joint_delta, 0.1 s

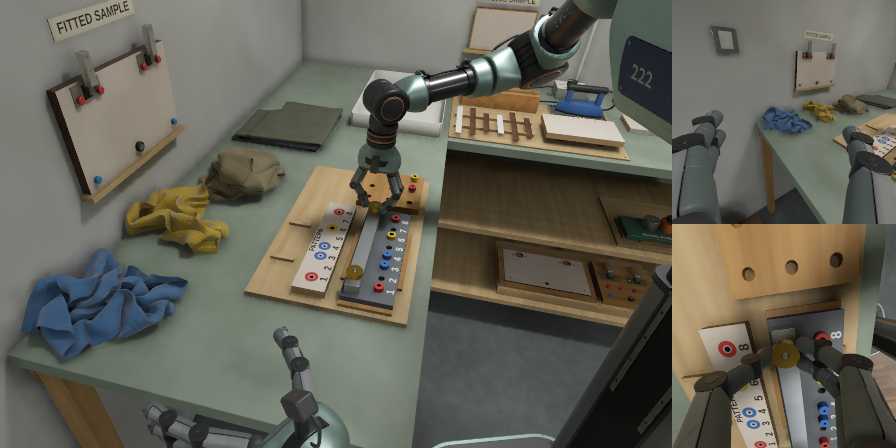R joints -20 47 107 44 -82 -142, 333 -429 70, 0 0 -100, -90 43 0, 24, tips 0 -21 145, 12 21 146, -12 20 146. L joints 5 7 86 91 -51 2, 593 103 229, 63 -77 -7, -77 -63 -5, 126, tips 0 75 145, 12 -74 147, -12 -74 147. Torso joints 855. Base. Camera 525 388 635, -10 -79 -60, -99 11 3

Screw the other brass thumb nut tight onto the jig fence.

R497503501503502791484t500507498i500494499m500494499 L500500500501500500500 B500500500
